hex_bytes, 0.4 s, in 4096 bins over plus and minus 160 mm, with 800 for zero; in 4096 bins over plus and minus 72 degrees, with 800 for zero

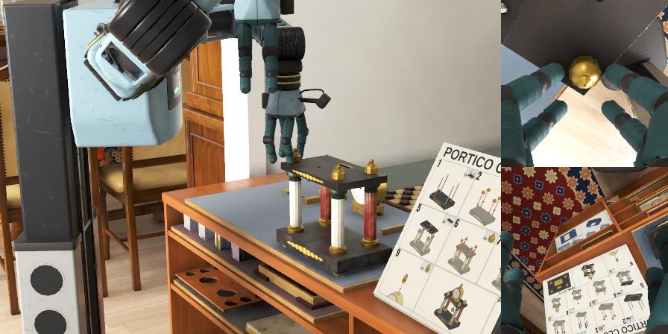R 8 179 1232, 0 100 0, 1 0 100, 112, tips 19 -66 131, 19 66 131, -19 66 131, -19 -66 131. L 63 394 1633, 0 100 0, -40 0 -92, 33, tips 18 25 131, 19 -24 131, -19 -24 131, -19 24 131. Base. Camera 603, -1 25 97, 100 2 0

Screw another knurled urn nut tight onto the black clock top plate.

8008008008008008000008008008008008008008008008008008008008498AF8007FD7FE2D1B4D800800800800800800800800800800800800800800800
